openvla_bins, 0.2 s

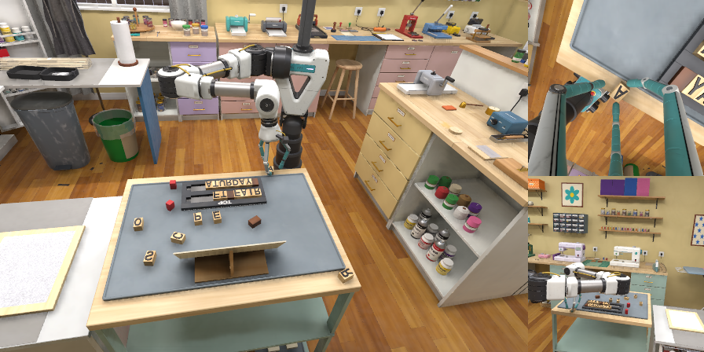R 34 -32 1145, 7 76 65, -98 16 -8, 50, tips 0 -31 200, 27 15 200, -28 16 199. Base. Camera 721, 6 -77 -63

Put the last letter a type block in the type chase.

128 129 129 128 128 128 59 128 131 128 126 127 128 130 127 128 128 128 128
